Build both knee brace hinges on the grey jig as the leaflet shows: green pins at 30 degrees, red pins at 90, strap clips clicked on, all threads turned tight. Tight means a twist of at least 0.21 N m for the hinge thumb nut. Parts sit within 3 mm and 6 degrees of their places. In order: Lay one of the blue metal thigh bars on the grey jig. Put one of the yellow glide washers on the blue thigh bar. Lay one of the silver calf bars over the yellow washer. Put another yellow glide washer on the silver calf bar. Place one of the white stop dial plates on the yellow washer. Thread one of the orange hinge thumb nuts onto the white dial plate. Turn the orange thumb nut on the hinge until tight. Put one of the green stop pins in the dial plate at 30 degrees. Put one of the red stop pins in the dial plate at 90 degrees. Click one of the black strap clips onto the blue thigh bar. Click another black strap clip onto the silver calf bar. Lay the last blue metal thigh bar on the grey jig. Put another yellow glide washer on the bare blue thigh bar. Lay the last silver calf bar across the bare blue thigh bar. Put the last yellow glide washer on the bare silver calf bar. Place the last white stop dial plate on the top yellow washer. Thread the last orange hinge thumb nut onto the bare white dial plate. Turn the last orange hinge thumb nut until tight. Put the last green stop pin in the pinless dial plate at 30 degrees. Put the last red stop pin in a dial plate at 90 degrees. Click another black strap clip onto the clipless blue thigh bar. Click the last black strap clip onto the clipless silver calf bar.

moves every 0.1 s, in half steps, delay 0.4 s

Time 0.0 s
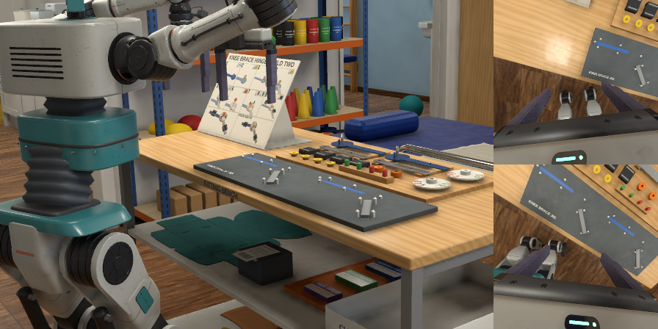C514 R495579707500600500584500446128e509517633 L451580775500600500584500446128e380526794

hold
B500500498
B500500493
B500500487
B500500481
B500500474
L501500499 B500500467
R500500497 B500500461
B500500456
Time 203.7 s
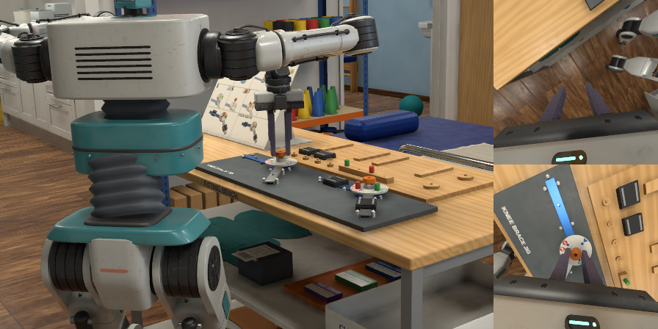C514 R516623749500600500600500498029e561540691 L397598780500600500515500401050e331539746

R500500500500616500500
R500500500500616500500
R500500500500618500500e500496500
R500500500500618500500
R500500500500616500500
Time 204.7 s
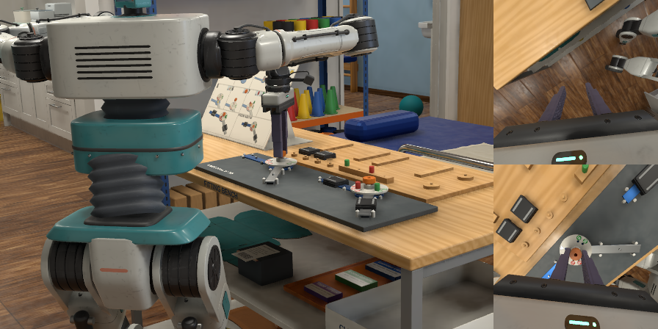C514 R516623749500600500444500417029e561541691 L397598780500600500515500401050e331539746

R500500500500618500500
R500500500500618500500e500496500
R500500500500616500500
R501500501500616500500
R500500500500616500500
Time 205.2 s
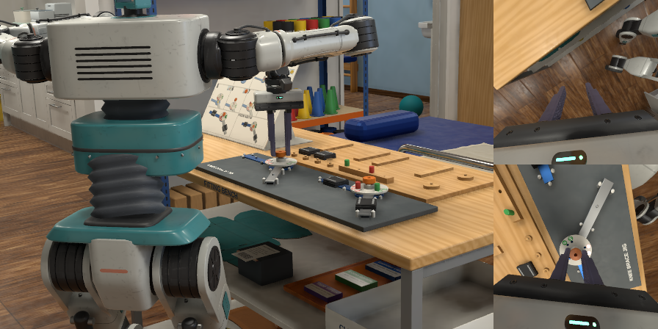C514 R516623749500600500401500515029e561541691 L397598780500600500515500401050e331539746

R500500500500616500500e499494501
R500500500500610500500
R500500500500600500500
R500500500500570500500
R500500500500532500500
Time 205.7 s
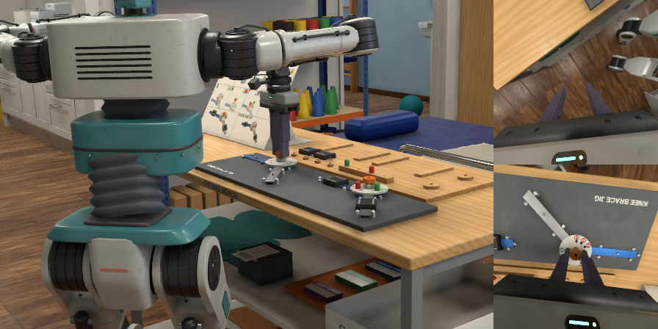C514 R516623749500600500470500595029e561540691 L397598780500600500515500401050e331539746

hold
hold
R500500500500500500510
R500500500500500500507
hold
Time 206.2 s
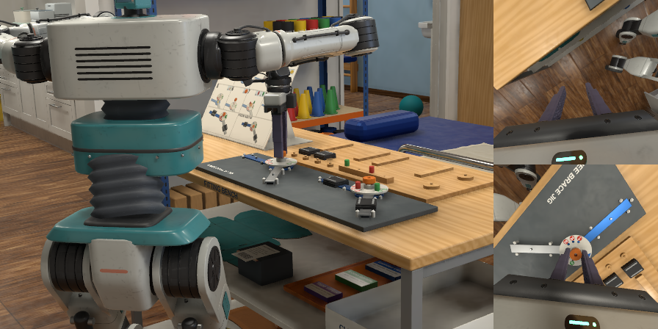C514 R516623749500600500533500594029e561541691 L397598780500600500515500401050e331539746

hold
R500500500500494500500
R500500500500462500500
R500500500500426500500
R500500500500404500500
R500500500500390500500e500494500
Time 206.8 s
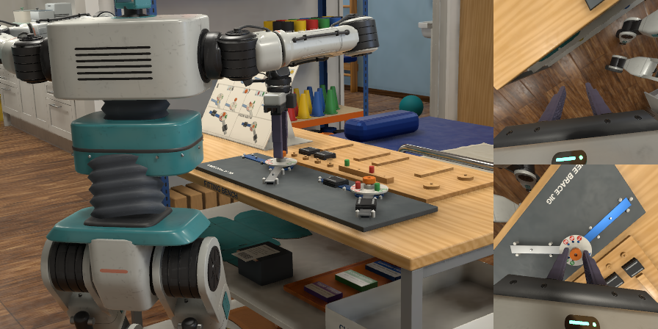C514 R516623749500600500531500595036e561541691 L397598780500600500515500401050e331539746

R500500500500384500500
R500500500500384500500
R500500500500384500500
R500500500500382500500e500496500
R500500500500382500500
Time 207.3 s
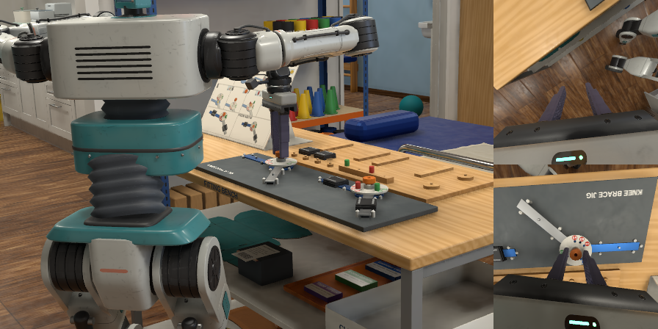C514 R516623749500600500453500588036e561541691 L397598780500600500515500401050e331539746

R500500500500384500500
R500500500500384500500
R500500500500384500500e500496500
R500500500500384500500
R500500500500382500500
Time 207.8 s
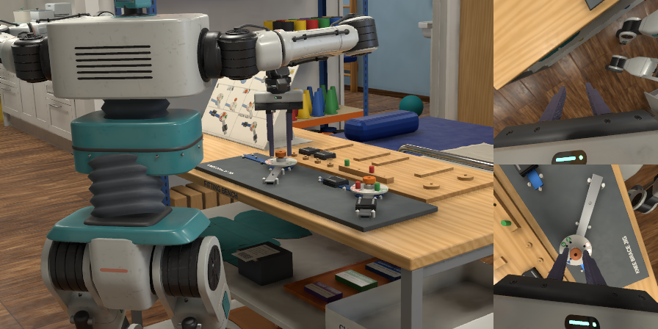C514 R516623749500600500401500485036e561541691 L397598780500600500515500401050e331539746

R500500500500382500500
R500500500500384500500
R500500500500384500500e499496501
R500500500500384500500
R500500500500384500500
